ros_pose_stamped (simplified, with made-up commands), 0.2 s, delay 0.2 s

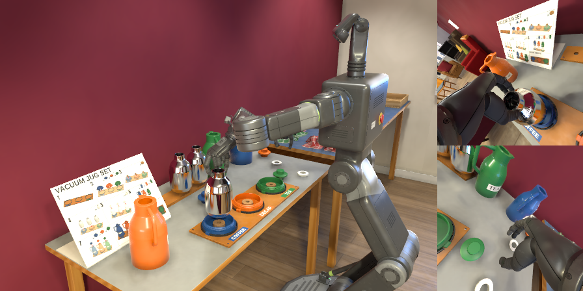R 399 -260 164, 0 0 -100, 100 0 0, 55, tips 15 12 124, 24 82 125, 6 82 126, -10 40 66, -21 39 59. L 364 372 254, 0 0 -100, -50 -87 0, 42, tips 14 -17 124, 24 -73 125, 6 -74 125, -10 -43 56, -22 -41 51. Base. Camera -417 1425 811, 56 -76 -33, -81 -59 -2
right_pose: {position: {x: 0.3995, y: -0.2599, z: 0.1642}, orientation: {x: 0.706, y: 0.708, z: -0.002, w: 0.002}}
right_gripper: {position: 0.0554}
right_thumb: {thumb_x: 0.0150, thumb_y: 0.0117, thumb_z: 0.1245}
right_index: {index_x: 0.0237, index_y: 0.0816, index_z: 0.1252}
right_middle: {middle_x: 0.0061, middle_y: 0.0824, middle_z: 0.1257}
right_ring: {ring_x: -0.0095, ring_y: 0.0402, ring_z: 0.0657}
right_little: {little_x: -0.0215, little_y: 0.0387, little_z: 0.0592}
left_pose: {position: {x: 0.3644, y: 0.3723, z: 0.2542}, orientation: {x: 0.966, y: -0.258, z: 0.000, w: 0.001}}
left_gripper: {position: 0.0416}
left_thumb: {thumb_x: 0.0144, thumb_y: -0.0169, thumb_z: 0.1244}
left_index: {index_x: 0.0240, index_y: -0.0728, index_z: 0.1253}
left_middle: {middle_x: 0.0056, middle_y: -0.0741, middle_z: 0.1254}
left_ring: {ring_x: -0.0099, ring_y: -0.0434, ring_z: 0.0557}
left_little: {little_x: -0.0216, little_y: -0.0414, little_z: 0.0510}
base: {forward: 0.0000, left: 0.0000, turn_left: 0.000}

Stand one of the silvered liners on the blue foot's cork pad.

right_pose: {position: {x: 0.3993, y: -0.2599, z: 0.1642}, orientation: {x: 0.706, y: 0.708, z: -0.002, w: 0.001}}
right_gripper: {position: 0.0556}
right_thumb: {thumb_x: 0.0151, thumb_y: 0.0111, thumb_z: 0.1245}
right_index: {index_x: 0.0236, index_y: 0.0818, index_z: 0.1252}
right_middle: {middle_x: 0.0061, middle_y: 0.0822, middle_z: 0.1256}
right_little: {little_x: -0.0213, little_y: 0.0387, little_z: 0.0593}
left_pose: {position: {x: 0.3656, y: 0.3716, z: 0.2270}, orientation: {x: 0.966, y: -0.258, z: -0.003, w: -0.001}}
left_gripper: {position: 0.0268}
left_thumb: {thumb_x: 0.0163, thumb_y: -0.0459, thumb_z: 0.1174}
left_index: {index_x: 0.0222, index_y: -0.0587, index_z: 0.1222}
left_middle: {middle_x: 0.0062, middle_y: -0.0587, middle_z: 0.1210}
left_ring: {ring_x: -0.0100, ring_y: -0.0437, ring_z: 0.0554}
left_little: {little_x: -0.0211, little_y: -0.0414, little_z: 0.0510}
base: {forward: 0.0000, left: 0.0001, turn_left: 0.000}
